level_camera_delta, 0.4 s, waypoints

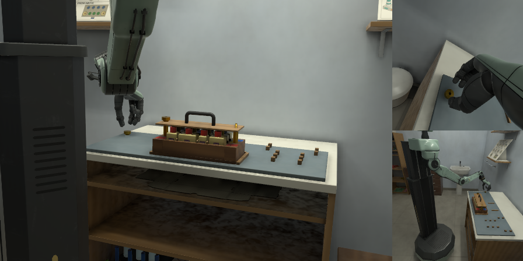R -261 260 1491, -1 100 0, 56 0 83, 36, tips 19 28 148, 31 84 150, 8 84 150, -13 48 80. Base. Camera 327, 1 19 98, 100 -3 0

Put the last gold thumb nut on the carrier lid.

R500537502t500500500i500500500m500500500r500500499 B500500500
